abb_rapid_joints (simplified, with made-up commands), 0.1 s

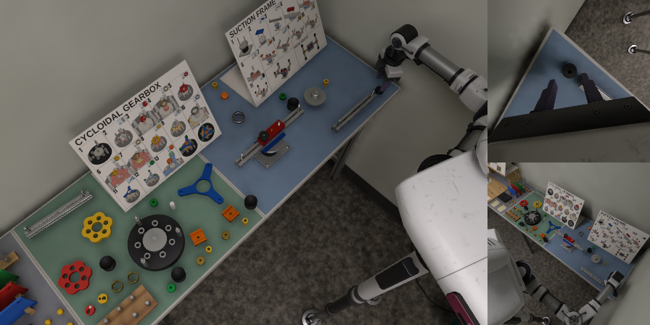R joints 73 87 -91 90 -94 89 -56, 733 -266 56, 0 0 -100, -95 30 0, 47. Torso joints 681. Base. Camera 79 569 1227, 41 -19 -89, -39 -92 1
MoveAbsJ [73.3,86.6,-91.3,89.7,-93.5,88.6,-56.0], v10, fine, tool0;
g_MoveTo 47.0;
Set_torso [681.1];
Set_base [0.0,0.0,0.0];

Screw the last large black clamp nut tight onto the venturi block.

MoveAbsJ [73.6,86.0,-92.0,89.8,-94.2,87.9,-56.6], v30, fine, tool0;
